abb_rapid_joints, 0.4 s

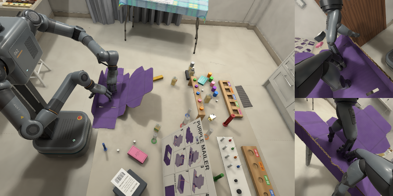R joints 26 39 -55 122 18 -86 60, 472 -60 28, -13 -5 -99, 98 15 -14, 96, tips 16 -17 119, 29 108 123, 6 109 124, -18 109 120. L joints 42 38 -49 98 77 -66 -38, 536 29 21, 1 3 -100, -2 100 3, 39, tips 17 -19 124, 26 -75 125, 6 -74 124, -15 -75 121. Torso joints 654. Base. Camera 719 -745 941, 6 60 -80, 100 -2 6
T_ROB_R: MoveAbsJ [26.5,39.0,-55.3,122.2,18.0,-86.2,60.1], vmax, fine, tool0;
T_ROB_R: g_MoveTo 96.0;
T_ROB_R: Set_thumb [16.2,-17.3,119.3];
T_ROB_R: Set_index [29.3,107.8,122.6];
T_ROB_R: Set_middle [5.6,108.8,123.7];
T_ROB_R: Set_ring [-18.2,108.6,120.1];
T_ROB_L: MoveAbsJ [41.7,38.2,-48.5,97.9,77.0,-66.5,-38.3], vmax, fine, tool0;
T_ROB_L: g_MoveTo 39.1;
T_ROB_L: Set_thumb [17.0,-18.9,123.8];
T_ROB_L: Set_index [26.1,-74.9,124.9];
T_ROB_L: Set_middle [5.6,-74.1,124.4];
T_ROB_L: Set_ring [-15.1,-75.3,120.6];
Set_torso [654.0];
Set_base [0.0,0.0,0.0];

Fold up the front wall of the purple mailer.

T_ROB_R: MoveAbsJ [26.0,39.1,-55.8,121.2,17.4,-85.1,60.2], vmax, fine, tool0;
T_ROB_R: Set_thumb [16.2,-23.0,117.1];
T_ROB_R: Set_index [29.2,103.8,123.6];
T_ROB_R: Set_middle [5.6,106.8,123.7];
T_ROB_R: Set_ring [-17.1,102.6,121.1];
T_ROB_L: MoveAbsJ [41.8,37.9,-49.2,97.1,76.8,-66.9,-38.4], vmax, fine, tool0;
T_ROB_L: g_MoveTo 39.4;
T_ROB_L: Set_thumb [16.9,-19.6,123.3];
T_ROB_L: Set_index [26.1,-74.9,125.6];
T_ROB_L: Set_middle [5.6,-74.4,124.7];
T_ROB_L: Set_ring [-15.6,-75.0,120.6];
Set_torso [652.8];
Set_base [0.1,0.0,0.0];
